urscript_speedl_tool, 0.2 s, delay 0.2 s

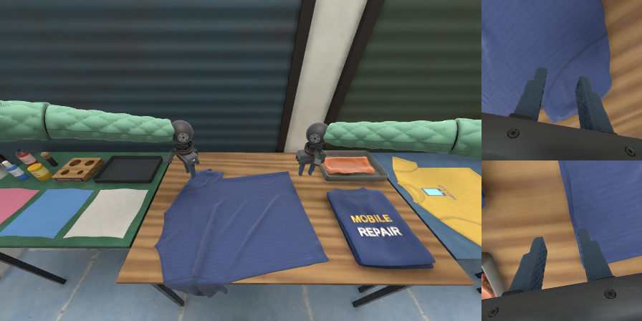R 301 575 560, 0 100 -4, -100 0 -9, 36. L -227 556 542, -1 100 -4, -69 2 73, 33. Base. Head 0 41. Camera 1513, 0 67 75, 100 0 0

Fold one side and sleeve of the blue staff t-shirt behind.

speedl(in_tool([-0.067, 0.020, 0.022, 0.01, 0.30, -0.02]), a=5) # right
rq_move(172) # right
speedl(in_tool([-0.059, 0.044, 0.037, 0.14, 0.26, -0.54]), a=5) # left
rq_move(178) # left
set_base([0.000, 0.000, 0.00])
set_head([0.00, 0.00])
